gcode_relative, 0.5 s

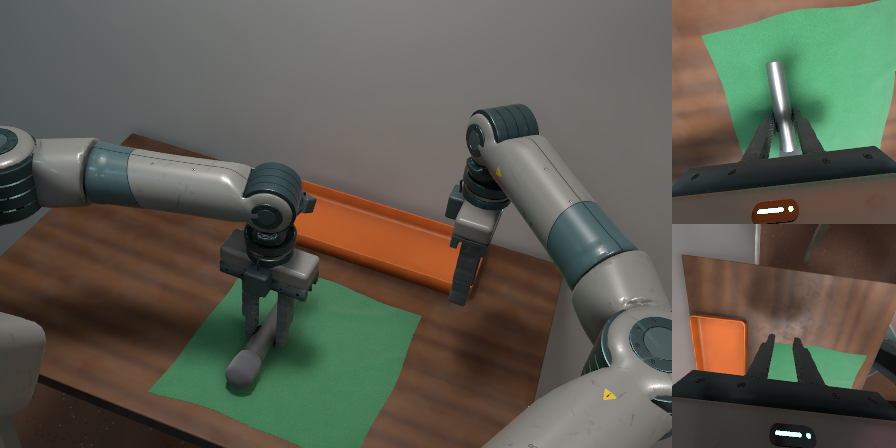R 708 -282 128, 0 0 -100, -100 6 0, 34. L 605 -27 22, 0 0 -100, -6 -100 0, 38. Camera -109 -301 909, 73 19 -66, 32 -94 8

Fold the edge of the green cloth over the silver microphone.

T1 G91 G1 X0.0 Y-0.1 Z0.0
T2 G91 G1 X-0.3 Y0.0 Z-0.4 A0.0 B0.0 C0.0 S53.7
